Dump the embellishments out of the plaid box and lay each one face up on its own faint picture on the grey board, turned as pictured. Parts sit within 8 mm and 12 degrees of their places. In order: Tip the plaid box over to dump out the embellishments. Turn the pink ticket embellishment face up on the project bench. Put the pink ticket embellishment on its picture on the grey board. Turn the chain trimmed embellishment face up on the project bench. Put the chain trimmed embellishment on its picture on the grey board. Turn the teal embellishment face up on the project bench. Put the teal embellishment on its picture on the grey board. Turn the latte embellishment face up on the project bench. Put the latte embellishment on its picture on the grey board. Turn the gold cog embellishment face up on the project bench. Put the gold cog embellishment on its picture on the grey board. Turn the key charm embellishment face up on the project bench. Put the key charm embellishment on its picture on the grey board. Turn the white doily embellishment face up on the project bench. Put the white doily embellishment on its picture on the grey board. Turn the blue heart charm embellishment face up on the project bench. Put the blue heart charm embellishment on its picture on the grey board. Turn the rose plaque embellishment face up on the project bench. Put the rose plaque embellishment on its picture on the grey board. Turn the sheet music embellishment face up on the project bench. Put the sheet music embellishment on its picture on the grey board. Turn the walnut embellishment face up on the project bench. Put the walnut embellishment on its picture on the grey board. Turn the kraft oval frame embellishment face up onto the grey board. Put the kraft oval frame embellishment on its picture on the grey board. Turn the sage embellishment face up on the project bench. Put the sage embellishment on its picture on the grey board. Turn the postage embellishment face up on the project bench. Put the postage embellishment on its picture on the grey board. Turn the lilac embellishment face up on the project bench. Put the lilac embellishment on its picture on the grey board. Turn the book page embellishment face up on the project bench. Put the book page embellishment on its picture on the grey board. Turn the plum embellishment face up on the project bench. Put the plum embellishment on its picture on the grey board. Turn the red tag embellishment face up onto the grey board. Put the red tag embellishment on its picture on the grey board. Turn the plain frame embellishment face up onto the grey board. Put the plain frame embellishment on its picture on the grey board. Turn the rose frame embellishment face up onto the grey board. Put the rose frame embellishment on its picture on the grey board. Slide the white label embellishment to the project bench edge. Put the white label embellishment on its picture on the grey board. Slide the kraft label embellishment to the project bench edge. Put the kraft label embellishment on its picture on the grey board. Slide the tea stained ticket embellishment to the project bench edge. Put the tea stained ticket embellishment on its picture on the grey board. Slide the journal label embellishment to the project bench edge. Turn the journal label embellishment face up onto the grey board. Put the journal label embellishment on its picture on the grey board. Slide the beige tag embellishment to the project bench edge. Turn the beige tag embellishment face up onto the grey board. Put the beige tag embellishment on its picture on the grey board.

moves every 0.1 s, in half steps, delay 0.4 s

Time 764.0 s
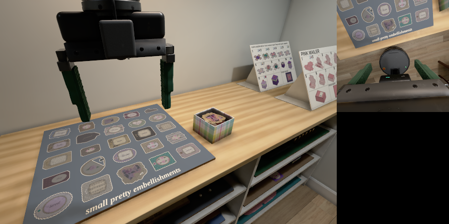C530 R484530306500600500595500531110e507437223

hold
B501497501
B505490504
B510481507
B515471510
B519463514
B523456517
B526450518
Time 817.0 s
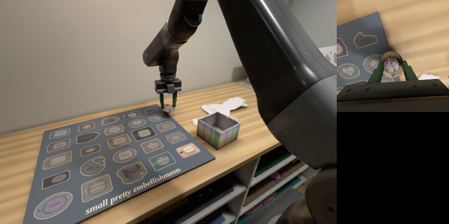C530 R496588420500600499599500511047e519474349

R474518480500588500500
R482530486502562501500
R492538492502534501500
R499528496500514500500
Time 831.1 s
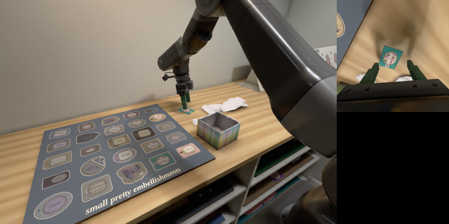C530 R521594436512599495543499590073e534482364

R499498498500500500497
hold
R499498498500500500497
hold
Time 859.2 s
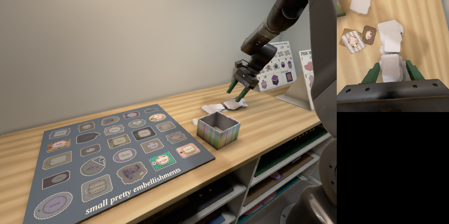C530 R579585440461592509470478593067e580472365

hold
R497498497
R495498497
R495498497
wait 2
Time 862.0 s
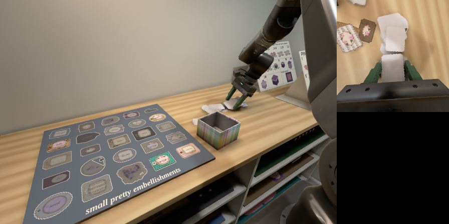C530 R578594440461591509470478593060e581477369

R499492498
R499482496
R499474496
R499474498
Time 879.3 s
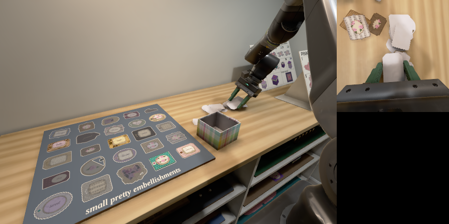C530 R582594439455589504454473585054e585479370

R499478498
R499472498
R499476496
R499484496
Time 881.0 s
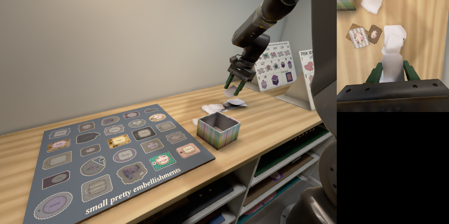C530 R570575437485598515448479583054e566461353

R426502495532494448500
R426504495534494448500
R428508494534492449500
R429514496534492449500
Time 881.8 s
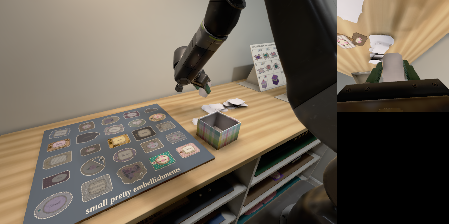C530 R539574435550568553432494573054e535466349

R488558495506498492500
R496532493501500498516
R499510496
hold
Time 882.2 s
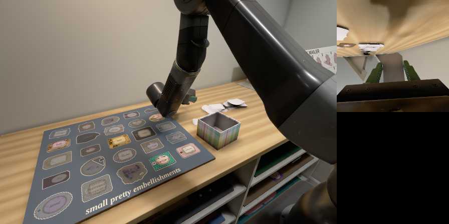C530 R524584435563534570426499567054e516486356

R502500499
hold
hold
R501496498499500502500
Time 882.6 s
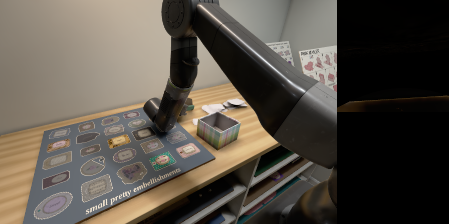C530 R522592434564529571425500566054e512495359

R502490499489500511500
R501484498477500521497
R498486494465500530496
R495494491456500539500
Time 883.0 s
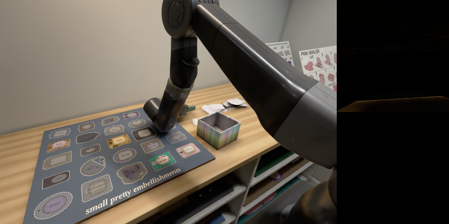C530 R522593434564529571425500566070e512495359

R493502489451500542500
R491506488452500544500
R491506488454500543497
R493508488453500541500
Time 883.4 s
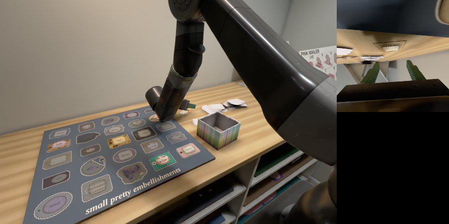C530 R522590433556555562425501566070e519481354

R493510488451500542497
R493510489451500542500
R493508489458500536497
R493506489468500527500
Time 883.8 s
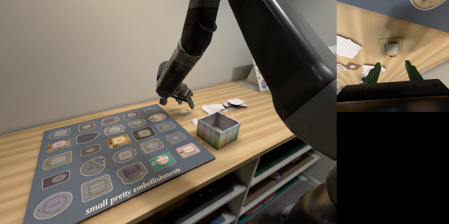C530 R520592431535585540425500566063e525475352

R496502493481500515497
R501500496493500506500
R501500496500500500497
R501500496500500500500
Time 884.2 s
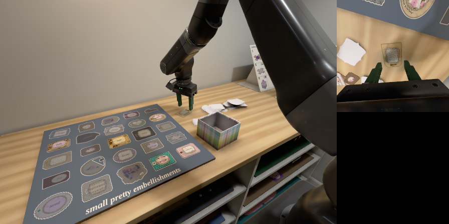C530 R518594429505600505425500566057e534476359

R499498498500500500497
R499500498
R494506493
R491514490
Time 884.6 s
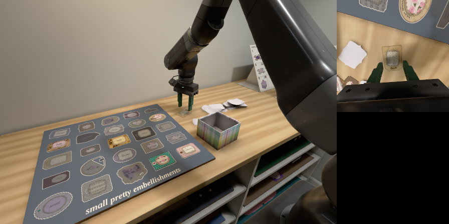C530 R518594429500600500425500566051e535476360

R494518491
R497520495
R497514497
R499508498
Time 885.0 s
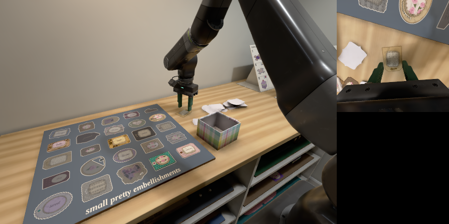C530 R517595428500600500425500566048e534476360

hold
hold
R501498498500502500497
hold
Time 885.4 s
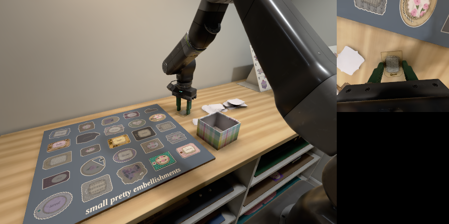C530 R516599427500600500425500566048e533479361

hold
R500500500500500500497
hold
R499498498500500500497
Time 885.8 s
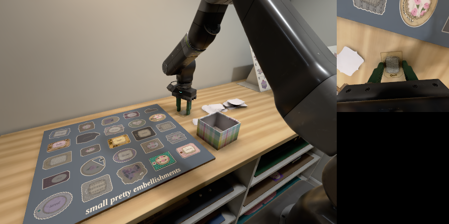C530 R516600427500600500425500566048e533479361

hold
R501498498500500500497
hold
R502498499500500500497
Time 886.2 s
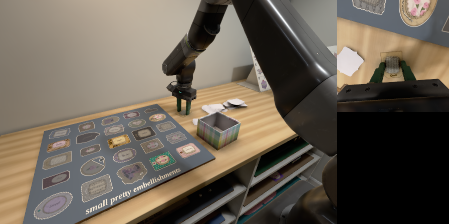C530 R516600427500600500425501567038e533479361

hold
R499500498501500502497
R499498498
R501488498
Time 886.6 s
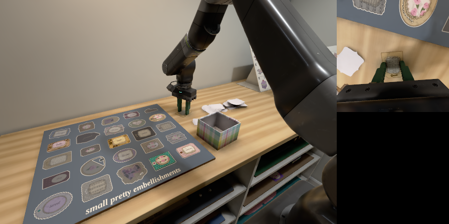C530 R516600427500600499425501567036e533479361

R501478498
R499474498
R499476498
R500484500
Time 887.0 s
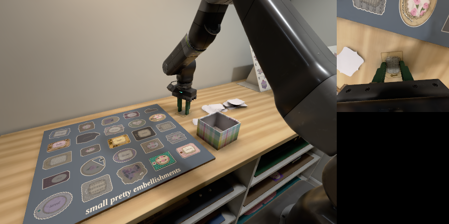C530 R516600427500600500425500567034e533479361

hold
hold
R501498498
hold
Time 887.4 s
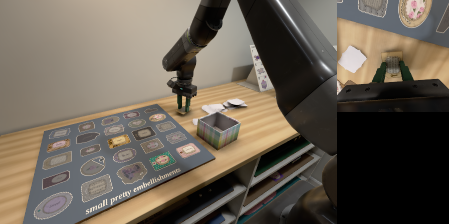C530 R516594427500600500425500567034e534476359

hold
hold
R502500499
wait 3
R491488490500508500500
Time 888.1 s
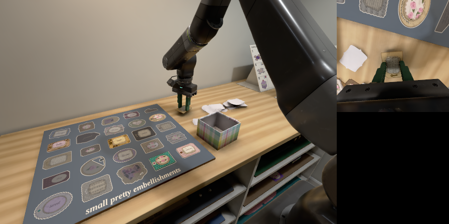C530 R516594427500600500425500567034e534476359

R476478481500522500500
R450476461500544500500
R425480443499568498500
R407486430499586498500
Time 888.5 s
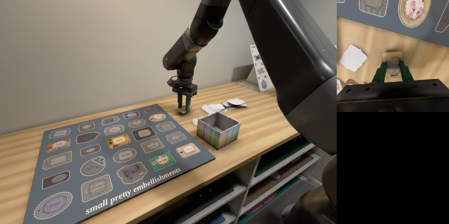C530 R516594427500600499427500569034e534475358

R396492422500596500500
R393494419500600500500
R394496421500600500500
R394496421501600502500
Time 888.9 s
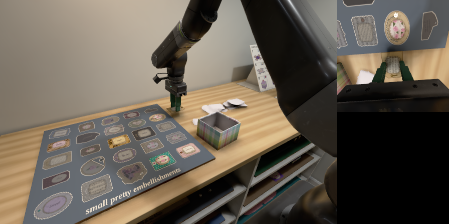C530 R503590418500600499459501591034e530472352

R394496421501602502500
R394496421500602500500
R394498421498600501500
R394496421499600502500
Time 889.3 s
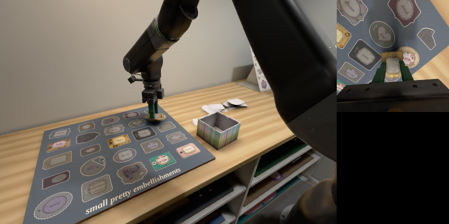C530 R479589400500600500533500594034e518470341

R394496421501602502500
R394496421501602502500
R394496423501600502500
R396498422500600500500
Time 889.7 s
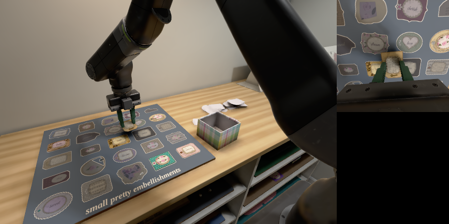C530 R452588380500600500593500536034e504473328

R396500422499600502500
R401508425501596502500
R412518434501586502500
R441532456501558502500
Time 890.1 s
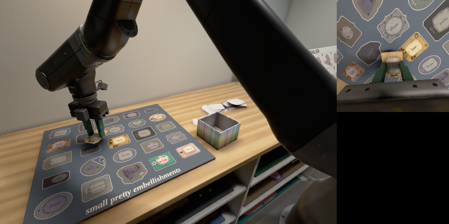C530 R428588363501600501592499460034e493480318

R473540478499530502500
R492530492499512502500
R499514498500504500508
R502504499
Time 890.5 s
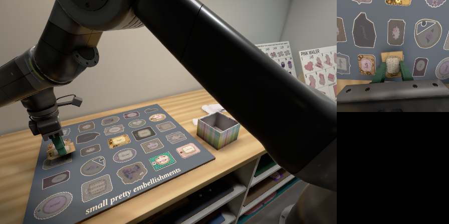C530 R410591349501600501555500417034e484489312

hold
R504498501
hold
hold
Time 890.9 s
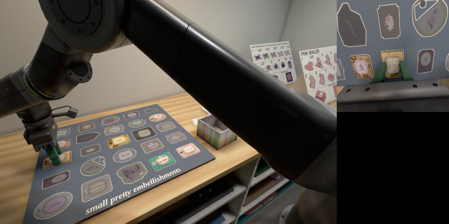C530 R407597348501600500547500412034e480495310

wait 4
R504498501
hold
hold
hold
R509482504500496500500
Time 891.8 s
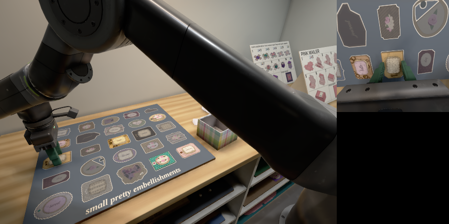C530 R408597348500600500547500412042e480495311

R521468509500488500528
R552460525501472498500
R581462540504454493500
R601468554506442492500
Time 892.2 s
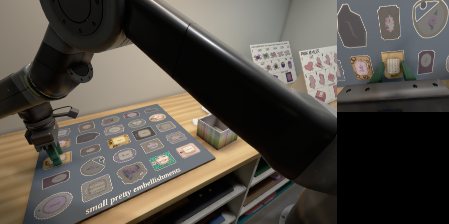C530 R408596348501600500549500413042e481494311

R611478557506436492500
R615484560508434492500
R617488560511434493500
R617490560511434495500
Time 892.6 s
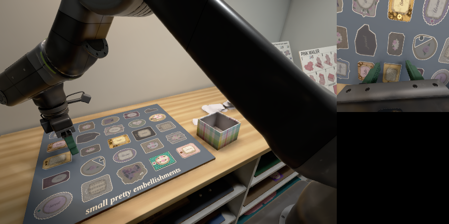C530 R421589355503600503569500428070e487485313

R615492560511434495500
R615492558511434495500
R615492558510434497500
R615490560510434499500
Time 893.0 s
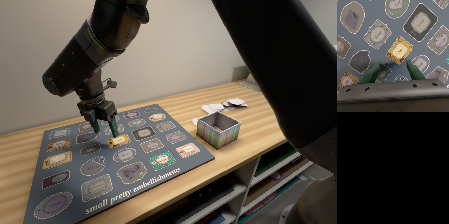C530 R446586369505599512596499471070e500472317

R615490560513434501500
R612492557511436503500
R608492554509438504500
R599492552509442504500
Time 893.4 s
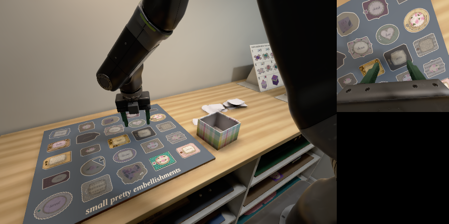C530 R475585384496598521596497527070e518460324

R591494548509446504500
R589494545507448504500
R587492545507450504500
R586492543505450505500
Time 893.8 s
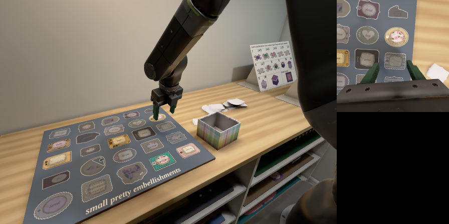C530 R498583397482595524573497568070e533455330

R591492546505446505500
R601494552506440507500
R608494556505436509500
R613492559503432510500
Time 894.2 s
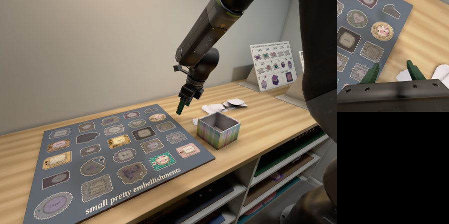C530 R518582407470593519543495590070e547454338

R615492558501432510500
R613492559501432510500
R612494557499432511500
R612498557497432511500
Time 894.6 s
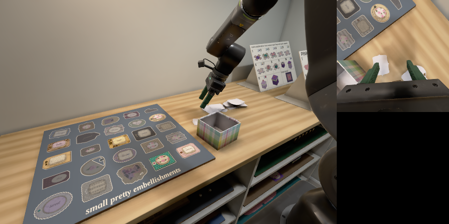C530 R538581418459591507503494600070e558458348

R608504556496436509500
R600514550496440507500
R579524539495452505500
R545530521497472503500
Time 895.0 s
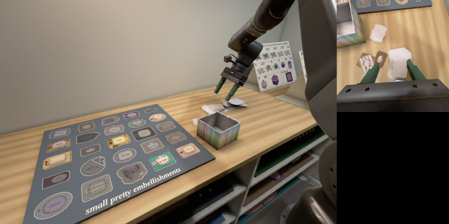C530 R567579434454586479447492585070e576477369

R517524508500486500500
hold
R499502498500500500500
hold
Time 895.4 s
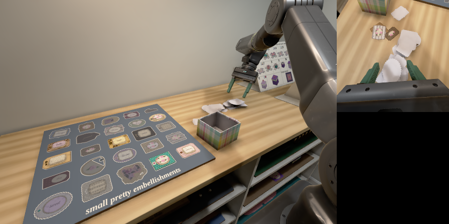C530 R585584443460583461422492562070e584499382

hold
hold
hold
R495496497
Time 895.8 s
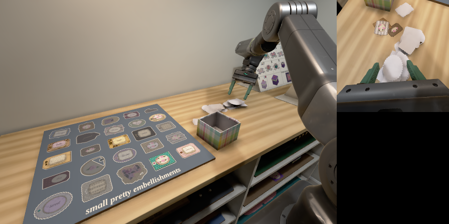C530 R585586443461583460421491560070e584501383

R495496495
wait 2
R498510499
R497522497
R499528496
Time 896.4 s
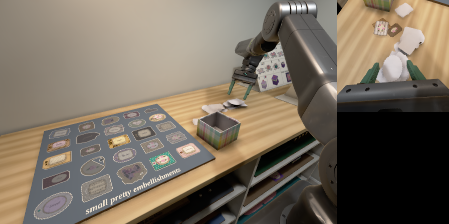C530 R585586443461583460421492560070e583501383

R499524496
R499516498499500498500
R499508498
R499504498500500500500
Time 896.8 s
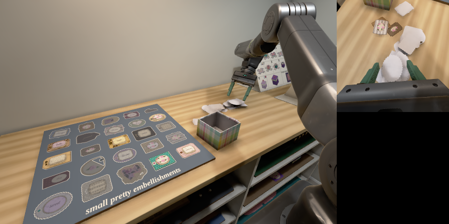C530 R584589443461583460421492560070e583503384

hold
hold
hold
R499498496500500500497
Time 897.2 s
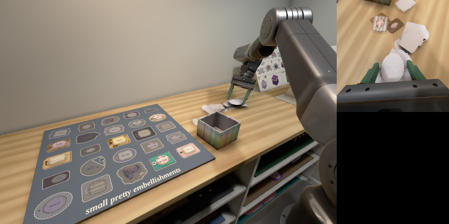C530 R585593443462583460421492560070e583504385

hold
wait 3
R499498498500500500497
hold
R499498498500500500497
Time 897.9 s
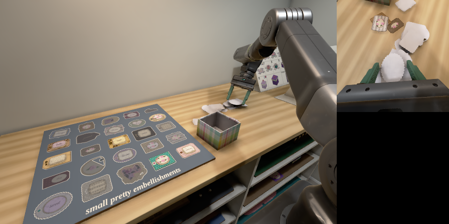C530 R585593443461583460421492560070e583505385

hold
R499498498500500500497
hold
hold
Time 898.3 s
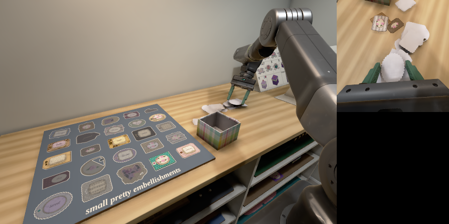C530 R585593443461583460421492560061e583505385

R499492496
R499482496
R499474498
R499472498
R499478496
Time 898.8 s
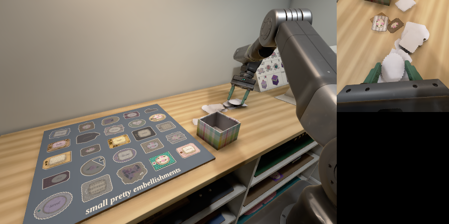C530 R585593443461583459421492560060e583505385

hold
R499496498
hold
hold
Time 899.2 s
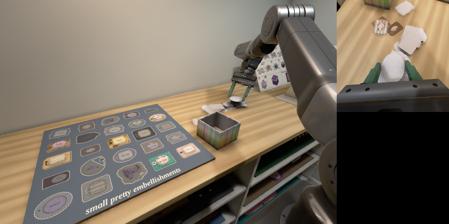C530 R585588443461583460421492560060e583502384

R495482497503500497500
R487464497511500493500
R464452495525504479500
R440452493539506467500
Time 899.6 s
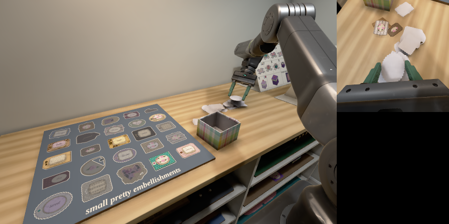C530 R585587443461583459421492560060e583502384

R430462492547506460500
R430478494549506458500
R430488494548506456500
R430492494548506456500
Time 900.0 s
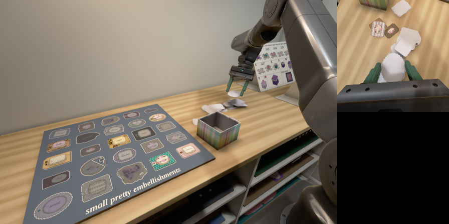C530 R577579442474593476421493561060e575483374

R431494496549506458500
R432496495547504459500
R434498495545504461500
R435502497544504463500
